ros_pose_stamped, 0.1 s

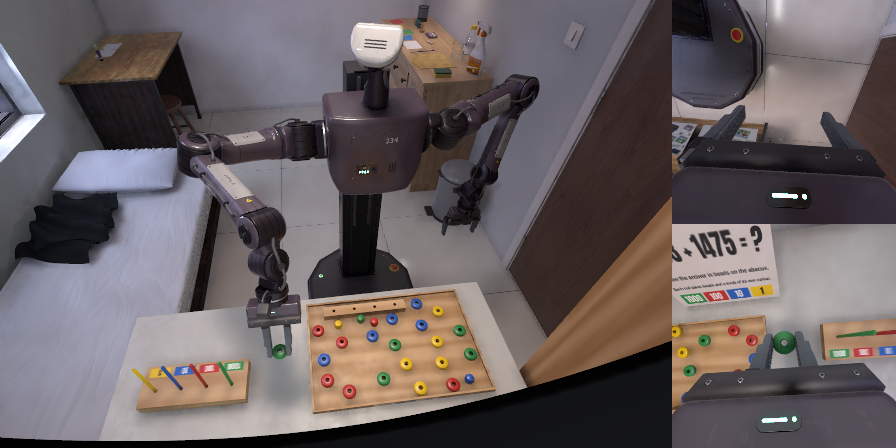R 611 -313 943, 50 -1 -87, -3 -100 0, 31. L 53 380 644, 0 0 -100, 0 100 0, 110. Base. Camera 976 -221 1697, -70 8 -71, 12 99 -1
right_pose: {position: {x: 0.6106, y: -0.3133, z: 0.9430}, orientation: {x: 0.966, y: -0.013, z: 0.260, w: 0.002}}
right_gripper: {position: 0.0306}
left_pose: {position: {x: 0.0529, y: 0.3799, z: 0.6437}, orientation: {x: 0.000, y: -1.000, z: 0.002, w: 0.001}}
left_gripper: {position: 0.1100}
base: {forward: 0.0000, left: 0.0000, turn_left: 0.000}

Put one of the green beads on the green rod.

right_pose: {position: {x: 0.6119, y: -0.3596, z: 0.9664}, orientation: {x: 0.966, y: -0.015, z: 0.259, w: 0.004}}
right_gripper: {position: 0.0207}
left_pose: {position: {x: 0.0529, y: 0.3799, z: 0.6438}, orientation: {x: 0.000, y: -1.000, z: 0.003, w: 0.001}}
